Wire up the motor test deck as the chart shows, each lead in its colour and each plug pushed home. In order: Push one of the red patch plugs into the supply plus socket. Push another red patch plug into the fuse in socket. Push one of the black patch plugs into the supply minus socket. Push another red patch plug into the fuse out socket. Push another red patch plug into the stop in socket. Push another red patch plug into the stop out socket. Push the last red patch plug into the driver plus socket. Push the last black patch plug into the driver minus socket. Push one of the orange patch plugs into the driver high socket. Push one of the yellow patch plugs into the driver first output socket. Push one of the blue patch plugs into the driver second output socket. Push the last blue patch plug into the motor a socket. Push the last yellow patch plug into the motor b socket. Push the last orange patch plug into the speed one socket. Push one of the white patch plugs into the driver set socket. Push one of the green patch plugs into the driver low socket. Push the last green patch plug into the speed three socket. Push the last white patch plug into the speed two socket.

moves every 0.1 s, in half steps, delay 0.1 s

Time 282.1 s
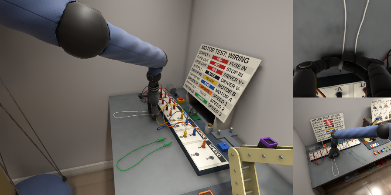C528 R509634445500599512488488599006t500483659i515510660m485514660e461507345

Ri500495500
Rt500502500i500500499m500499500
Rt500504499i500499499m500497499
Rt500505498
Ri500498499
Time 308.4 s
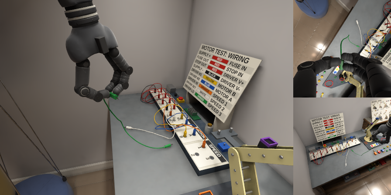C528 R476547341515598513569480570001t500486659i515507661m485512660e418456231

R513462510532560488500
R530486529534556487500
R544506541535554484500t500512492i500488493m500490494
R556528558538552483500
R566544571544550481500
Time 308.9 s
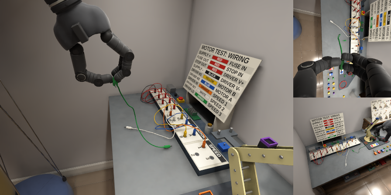C528 R481537344537589526590459512001t500486659i515507661m485512661e407454224

R570556576544544481500t500513492m500488494
R574562576544540481500t500514491i500487492
R573568577542534482500
R573570577542530482500t500515491i500486492m500487493
R571576578544528481500
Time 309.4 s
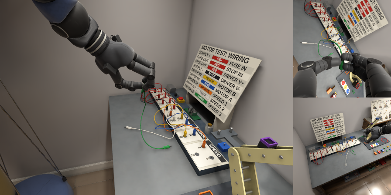C528 R500551364560571537579453461000t500486659i515506661m485512661e414464229

R569576574543526479500t500516490i500486491m500487492
R567578573543522479500e540600560
R566578571543520479500t500517489i500485491m500486492
R566578571545518478500
R564582572547516478500
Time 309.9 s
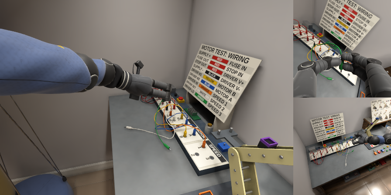C528 R519571384577547544562466429000t500486659i515506661m485512661e425488244

R560578567549512477500t500518488i500484490m500485491e522636603
R554576563551510476500e513636611
R544562552547508478500e502626606
R530552540541506480500e494610596
R522542528527504485500e496578574
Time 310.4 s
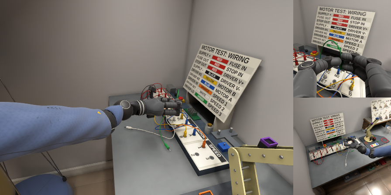C528 R535590400586514549550492414000t500486659i515506661m485512661e430520269

R515540522
R508544514
R498554505
R492562501e490534534
R491558499e491530533
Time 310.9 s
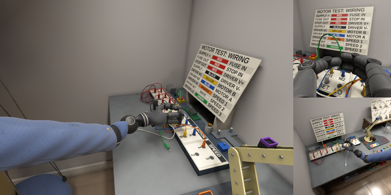C528 R539602405587503549549499413000t500486659i515506661m485512661e428534282

R494548500e492526529
R494536500e493522522
R496520500
hold
hold
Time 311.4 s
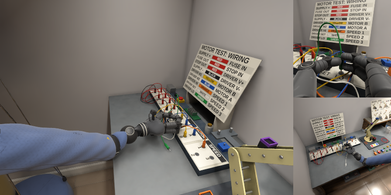C528 R538614405587503548548499413000t500486660i515506661m485512661e426540288

hold
hold
R507502506
R513506510502500499500
R510508509
R502508506502500499500
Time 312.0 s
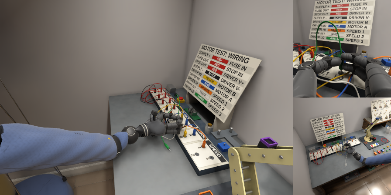C528 R539615405587503548548499412000t500486660i515506661m485512661e426541290

R500508500
R498506501
R496504501
R496502501
hold
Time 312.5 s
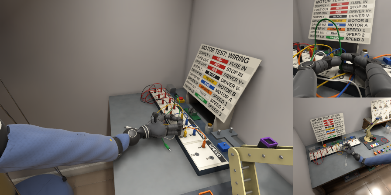C528 R540617406588502548548500412000t500486660i515506661m485512661e426543292

hold
R496506501
R496512501
R496516501
R496516501
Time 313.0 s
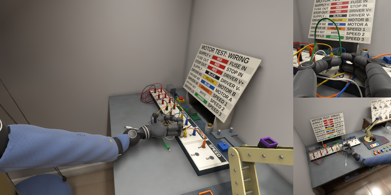C528 R540618406588502548548500412000t500486660i515506661m485512661e425543293

R496520501
R496524501
R496530500
R496534500
R496530500
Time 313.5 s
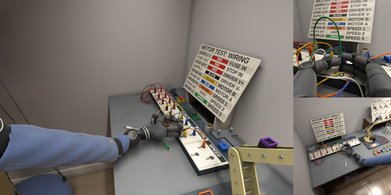C528 R540619406588501548548500412000t500486660i515506661m485512661e425545295

R499500503501500502500
hold
R499500503
hold
R499500503501500502500
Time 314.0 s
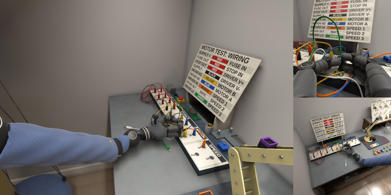C528 R541619406588501548548499412000t500486660i515505661m485511661e425545296

R503504503500500500500
hold
hold
R497496503500500500500
hold
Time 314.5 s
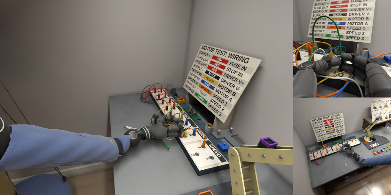C528 R541619406588502548548499412000t500486660i515505661m485511660e425545295

Rt500513491i500492493m500490494
R499494503t500502497i500504497m500500498
Rt500495499i500511499m500506499
Rt500493500i500513500m500507500
Rt500492501i500511501m500508501
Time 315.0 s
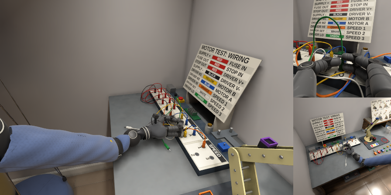C528 R541619406588502548548499412003t500486658i515509659m485513659e425544294

Ri500505501m500506501
Rt500499500i500501500m500505501
R496496500t500501500
R493490498501500502500
R491484499m500501500
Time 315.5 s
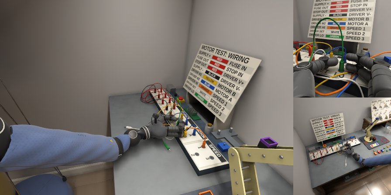C528 R541619406588502548548499412018t500479659i515519660m485520660e425544294

R492486501499498503500m500499500
R494492502m500498500
R498496501500500500500m500497500
hold
hold
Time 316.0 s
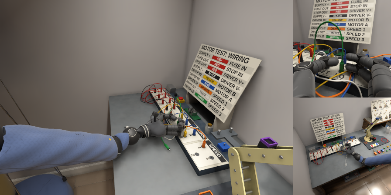C528 R540617406588504548548500412017t500480659i515519660m485520660e425543291

Rt500504500i500496500m500496500
Rt500505500i500495500m500495500
Ri500495500m500495500
Rt500504500i500495500m500494500
Rt500504500i500495500m500494500
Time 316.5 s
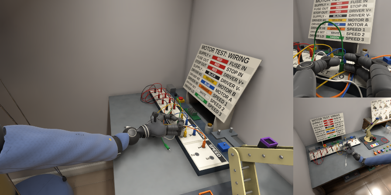C528 R540617406588503548548500412009t500483659i515515660m485516660e425543291

Ri500495500m500494500
Rt500504500i500495500m500500499
Rt500499500i500495500
Ri500495500
Rt500500499i500500499m500498499
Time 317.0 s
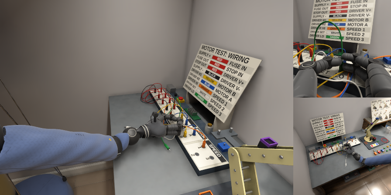C528 R540617406588503548548500412000t500488659i515508660m485513661e425543291

Rt500507496i500496497m500493497
Rt500513492i500492494m500489494
Rt500517489i500488493m500485492
hold
hold
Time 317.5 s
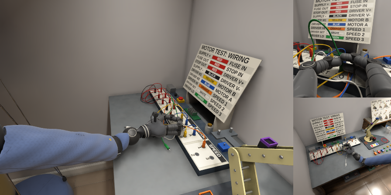C528 R540617406588503548548500412000t500489658i515503658m485513660e425543291

Rt500516489m500484491
Ri500490494
hold
R496502501
R498510501
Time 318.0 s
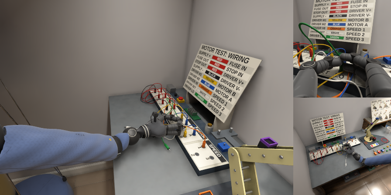C528 R540617406588503548548500412000t500490659i515503658m485513661e425543291

R496516501
R496522501
R496528501
R496532501
R496534500
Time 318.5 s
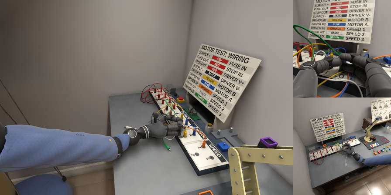C528 R540618406588502548548500412000t500490659i515503658m485513660e424544293

hold
hold
R494516500498500501500e503502501
R494502500500500500500t500516489m500484492
R496498500t500510492i500497496m500489494
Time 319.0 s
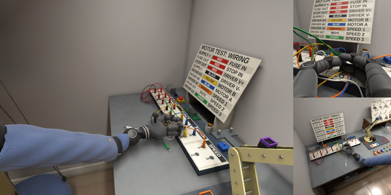C528 R540618406588502548548500412000t500490659i515502658m485513660e425544294

R494496500t500499498i500508500m500499498
R494494500t500490501i500515501m500506499
R494492500t500489501i500517502m500507500
R489482498t500490500i500512502m500507500
R482472492t500497500i500504501m500502501
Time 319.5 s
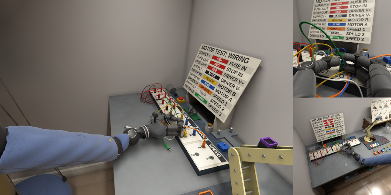C528 R540617406588502548548500412010t500483659i515514659m485516659e425544292

R472464487t500499499i500502500m500502500
R466458483i500501500e498476460
R463454482m500501500e499474458
R466456485e498476460
R477472492
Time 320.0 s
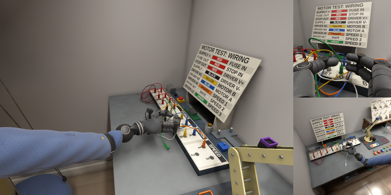C528 R533608402588502548548500412018t500479658i515520660m485520660e424538282

hold
R498496501
hold
R497496499497500499500
R497484497490500502500
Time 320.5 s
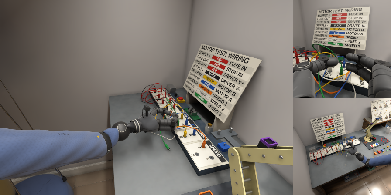C528 R531605401588502548548500412019t500479658i515520660m485520660e424536279

R496474495479500506500
R495470491462498513500
R493476488448494516500e530412445
R493480481441490519500e532400445
R491488478438486522500e530400450
